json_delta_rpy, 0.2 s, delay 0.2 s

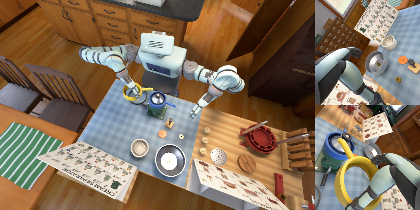R 476 -60 268, -2 -1 -100, 51 86 -2, 81, tips 14 -22 97, 18 96 100, 4 96 103. L 500 323 341, 0 0 -100, -91 41 0, 81, tips 13 30 90, 18 -108 91, 4 -109 93. Base. Camera 876 213 970, -45 -13 -88, -33 94 3

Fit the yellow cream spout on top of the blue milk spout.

{"right": {"position": {"x": -6.8, "y": 19.3, "z": 5.7}, "rotation": {"roll": -0.3, "pitch": -0.1, "yaw": 8.0}}}
